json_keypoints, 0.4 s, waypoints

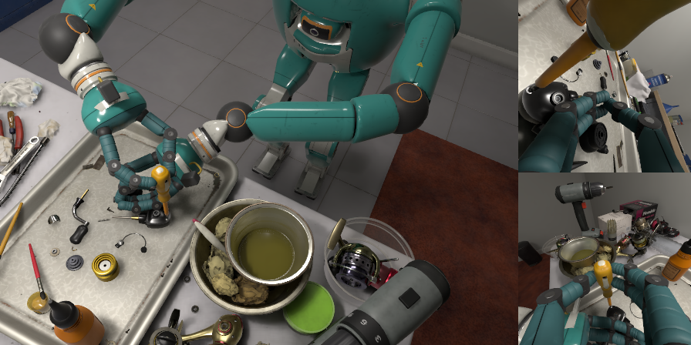R 784 -20 897, 31 84 -45, 92 -39 -8, 16, tips 0 -18 145, 12 15 146, -12 16 146. L 796 -94 782, 81 -46 -35, 1 -60 80, 0, tips 0 7 145, 12 -1 146, -12 -2 146. Camera 1026 223 1375, -55 -20 -81, -46 88 9
{"right": {"points": [745.9, -120.3, 950.8, 766.9, -12.9, 898.3, 800.1, -26.9, 895.4], "thumb": [0.0, -17.9, 144.7], "index": [11.5, 14.9, 145.5], "middle": [-11.5, 15.8, 145.6]}, "left": {"points": [697.9, -39.3, 824.8, 795.7, -100.5, 790.4, 795.5, -88.5, 774.3], "thumb": [0.0, 6.9, 144.8], "index": [11.5, -1.3, 145.5], "middle": [-11.5, -1.7, 146.0]}}

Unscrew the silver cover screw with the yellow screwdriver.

{"right": {"points": [724.2, -109.0, 954.4, 776.6, -14.6, 901.0, 793.4, -27.2, 899.4], "thumb": [0.0, -1.9, 138.7], "index": [11.5, 0.4, 140.0], "middle": [-11.5, 5.7, 142.6]}, "left": {"points": [699.3, -39.5, 819.2, 797.4, -100.6, 785.4, 797.2, -88.8, 769.3], "thumb": [0.0, 4.1, 143.8], "index": [11.5, -2.8, 145.3], "middle": [-11.5, -1.7, 145.5]}}
